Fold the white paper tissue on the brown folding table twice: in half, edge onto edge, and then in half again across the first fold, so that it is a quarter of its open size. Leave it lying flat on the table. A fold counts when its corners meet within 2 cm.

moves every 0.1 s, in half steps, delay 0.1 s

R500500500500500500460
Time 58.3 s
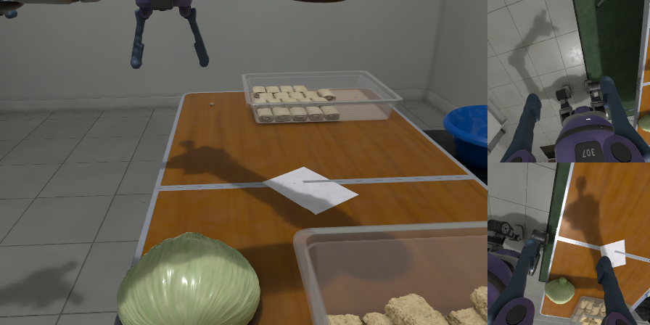C526 R467541428500600500600500505100e518498368 L369524465500600500600500505100e302486425

R512506497500506500460
R532514490500512500460
R555526482500522500460
R576536477500532500462
R586542473500536500500
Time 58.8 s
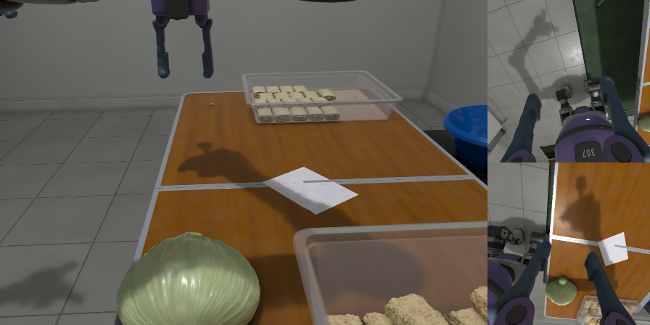C526 R479547425500600500599500488046e520497356 L369524465500600500600500505100e302486425

R589546474500536500500
R586550473500538500500
R586552473500538500500
R584554474502536499500
R581558477502536499500e496496466
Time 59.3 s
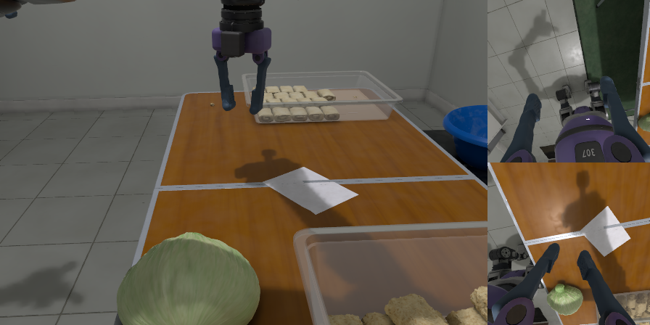C526 R503561417500600500589500454033e520493340 L370524465500600500600500505100e302486425

R576562477499538498500e498500475
R575566478499538498500
R572570478500536500500
R567572478502536499500
R555562482502530499500
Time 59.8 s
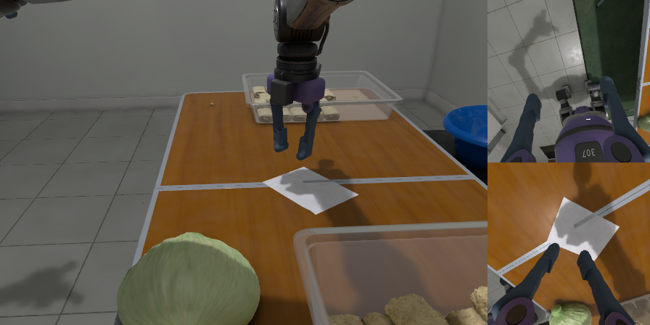C526 R523580411500600500567500426033e519493337 L369524465500600500600500505100e302486425

R537546490500522500500
R518526495499512498500
hold
hold
hold
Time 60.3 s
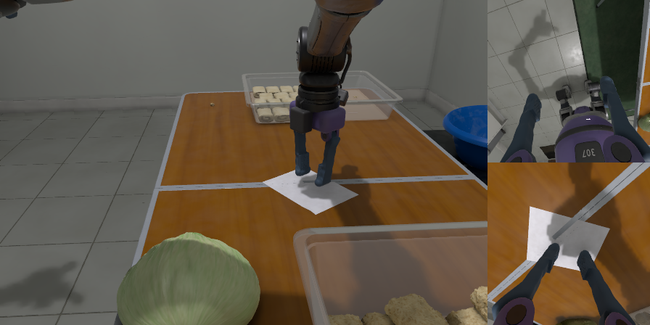C526 R528586409500600500559500419033e520493339 L369524465500600500600500505100e302486425

hold
R498512508
R496524515
R497526509
R499522503
R500516500
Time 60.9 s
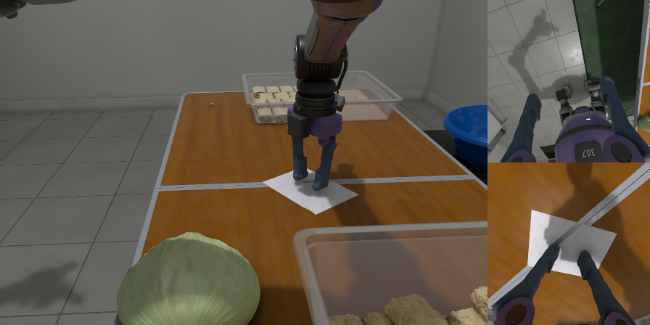C526 R528591411500600499559499419033e520495343 L370524465500600500600500505100e302486425

R498512501
hold
hold
hold
R500508500500500500495
hold
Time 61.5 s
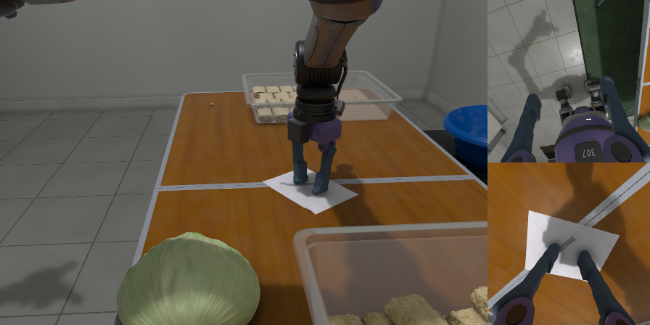C526 R528592411500600500559500419032e520495344 L369524465500600500600500505100e302486425

hold
hold
R499508498
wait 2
R499508498498500501492
hold
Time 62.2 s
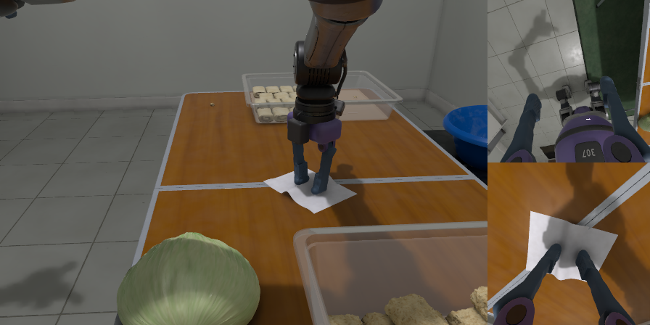C526 R528592412501600500559500419028e520495344 L369524465500600500600500505100e302486425

hold
R499506498500500500500
hold
hold
R499506498500500500490
R499506498500500500490
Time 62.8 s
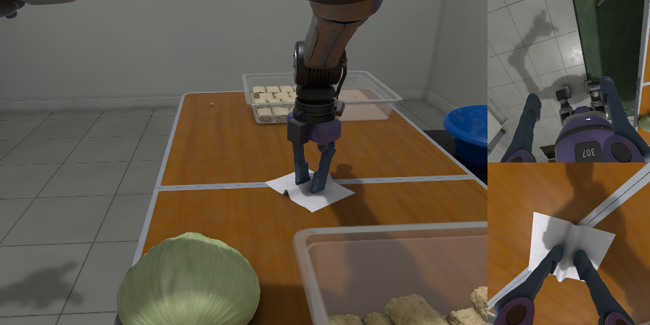C526 R528592412500600500559500419015e520495344 L369524465500600500600500505100e302486425

R500504500500500500495
R502504499498500501495
hold
hold
hold
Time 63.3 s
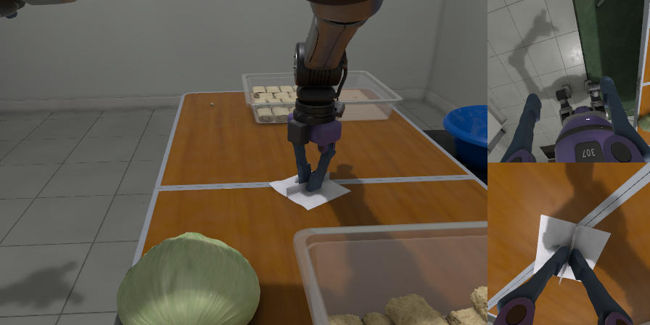C526 R528593411500600500559500419002e520495344 L369524465500600500600500505100e302486425

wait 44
R500504500
hold
hold
hold
hold
R500498500499500498500
R500484500491500494500
R502466499482500488500
R502452496476500482500
R504450492473500477500
R509456489470500477500
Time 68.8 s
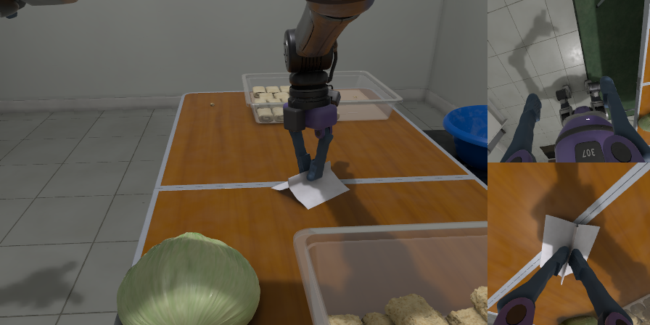C526 R528585411511598486558482420002e520496347 L369524465500600500600500505100e302486425

R513466484468500478500
R512480482468500478500
R512492485470500477500
R508502490470500477500
R501508497468500478500
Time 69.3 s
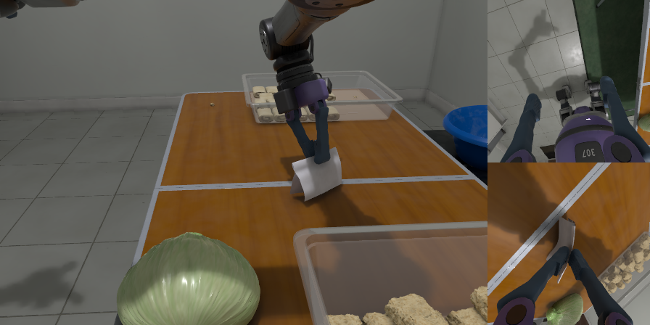C526 R531578407531586459550448431002e520500358 L369524465500600500600500505100e302486425

R496514508468500478500
R488520518475500481500
R481526525485500488500e482526563
R477528530494500495500e483518553
R475526534
